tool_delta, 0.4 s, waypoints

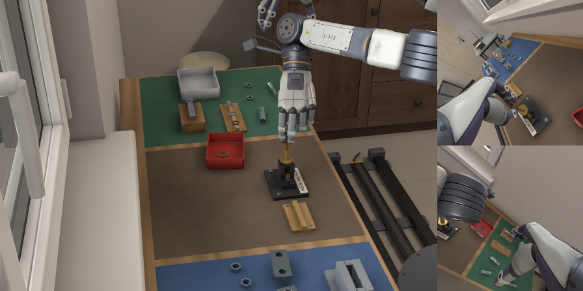R 149 575 1443, 0 100 0, -99 0 -14, 96, tips 15 -12 123, 21 106 124, 4 106 125, -13 107 122, -28 104 102. L 128 731 1203, 0 100 0, 10 1 99, 10, tips 15 -33 125, 24 -58 126, 6 -59 126, -10 -40 66, -21 -39 59. Camera 867, -2 53 85, 100 3 0

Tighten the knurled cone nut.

R501500500 L499499500500500579490t501489497i499503498m500505498r500500497l500500498
